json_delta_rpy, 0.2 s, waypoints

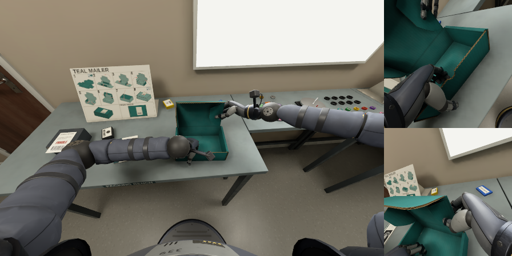R 583 -119 998, -5 83 -56, 100 5 -2, 2, tips 14 37 123, 20 54 125, 4 54 124, -13 53 122, -28 53 109. L 436 -3 870, -6 2 -100, -94 32 6, 63, tips 15 -8 125, 21 -85 125, 4 -87 125, -12 -86 122, -27 -88 109. Base. Head 0 48. Camera 126 -1 1409, 67 0 -74, 0 -100 0

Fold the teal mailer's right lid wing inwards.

{"right": {"position": {"x": 5.1, "y": 1.8, "z": -2.1}, "rotation": {"roll": 0.0, "pitch": 0.2, "yaw": 0.0}, "grip": 0.00, "thumb": {"thumb_x": 0.0, "thumb_y": -1.0, "thumb_z": 0.0}, "index": {"index_x": 1.0, "index_y": 1.0, "index_z": 0.0}, "middle": {"middle_x": -1.0, "middle_y": 1.0, "middle_z": 0.0}, "ring": {"ring_x": 0.0, "ring_y": 1.0, "ring_z": 0.0}, "little": {"little_x": 0.0, "little_y": 1.0, "little_z": 0.0}}, "left": {"position": {"x": -2.5, "y": 4.0, "z": -14.4}, "rotation": {"roll": 1.0, "pitch": 2.7, "yaw": 0.3}, "grip": 0.69, "thumb": {"thumb_x": 0.1, "thumb_y": -0.1, "thumb_z": 0.0}, "index": {"index_x": 0.1, "index_y": -2.9, "index_z": 0.0}, "middle": {"middle_x": 0.0, "middle_y": -2.0, "middle_z": 3.0}, "ring": {"ring_x": 0.0, "ring_y": 0.1, "ring_z": 0.0}, "little": {"little_x": -0.5, "little_y": 0.3, "little_z": -0.3}}}
